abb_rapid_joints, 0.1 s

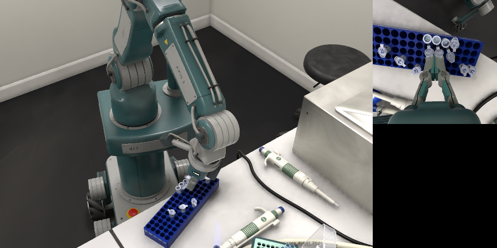R joints -13 22 104 -11 67 -33, 456 65 59, -18 -22 -96, -78 63 1, 0. Camera 1063 -104 820, -72 19 -67, 27 96 -1
MoveAbsJ [-12.8,21.9,104.0,-10.6,67.5,-33.3], vmax, fine, tool0;
g_MoveTo 0.0;

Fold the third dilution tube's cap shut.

MoveAbsJ [-11.7,19.8,105.8,-8.5,64.5,-35.3], vmax, fine, tool0;
g_MoveTo 1.2;
